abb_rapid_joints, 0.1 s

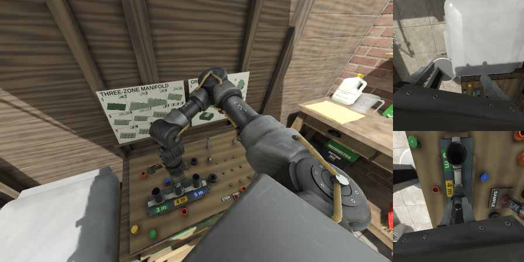R joints 100 26 -117 127 -67 -6 106, 407 -191 140, 0 0 -100, 99 -15 0, 18. L joints 141 46 -132 121 -71 27 -150, 441 352 346, 0 0 -100, 80 -60 0, 110. Torso joints 817. Base. Camera 115 -56 694, 58 -51 -64, -66 -75 0
T_ROB_R: MoveAbsJ [100.0,26.5,-116.7,126.7,-66.8,-5.8,105.6], vmax, fine, tool0;
T_ROB_R: g_MoveTo 17.9;
T_ROB_L: MoveAbsJ [140.7,45.9,-132.1,120.7,-71.1,27.1,-150.4], vmax, fine, tool0;
T_ROB_L: g_MoveTo 110.0;
Set_torso [817.1];
Set_base [0.0,0.0,0.0];

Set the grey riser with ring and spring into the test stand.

T_ROB_R: MoveAbsJ [99.9,26.5,-116.7,126.8,-66.8,-5.8,105.6], vmax, fine, tool0;
T_ROB_R: g_MoveTo 28.9;
